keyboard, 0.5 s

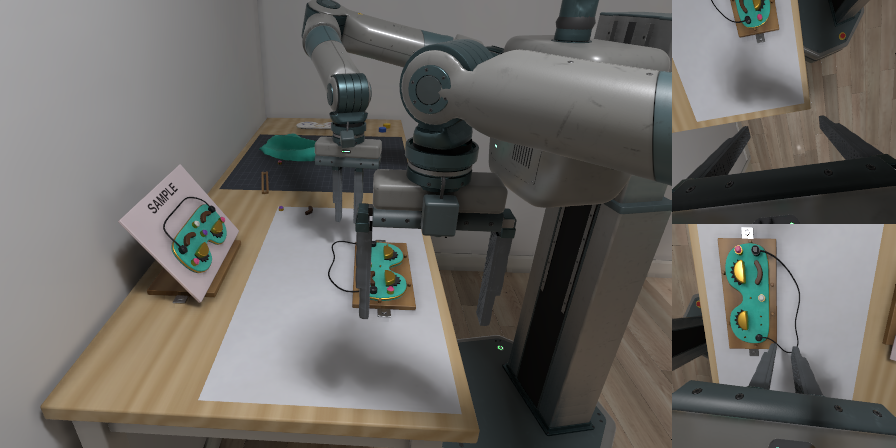R 25 432 858, 0 100 -1, -98 0 20, 28. L 104 334 419, 0 100 0, 100 0 -9, 128. Base. Camera 516, 0 47 88, 100 0 0

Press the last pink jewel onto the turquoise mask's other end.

R> a54 f1 w136 e6
